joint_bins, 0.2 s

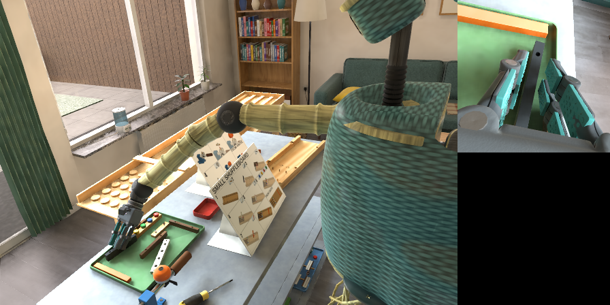R joints 94 -13 20 48 39 -40 77, 924 258 48, 4 71 -71, 100 -6 0, 26. Torso joints 776. Base. Camera -88 845 928, 53 -72 -44, -82 -56 -8

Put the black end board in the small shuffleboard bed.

127 128 128 127 128 128 128 59 128 128 128 128
